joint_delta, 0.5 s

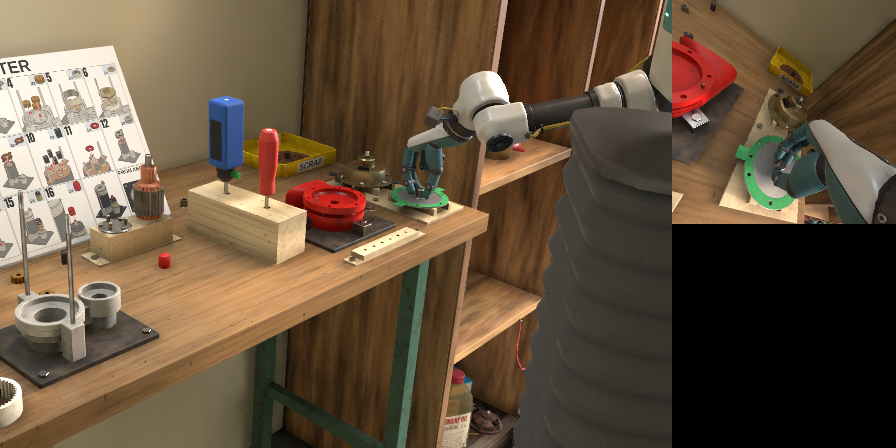R joints -27 44 106 4 -57 70, 321 -485 32, 0 0 -100, 73 -68 0, 14, tips 15 32 124, 24 62 126, 6 61 126, -10 40 66, -21 39 59. Torso joints 452. Base. Camera 335 988 557, 9 -92 -38, -99 -12 7

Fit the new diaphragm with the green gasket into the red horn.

R500500500500500500486t500504499i500492500m500494500r500500499l500500500 B500500500
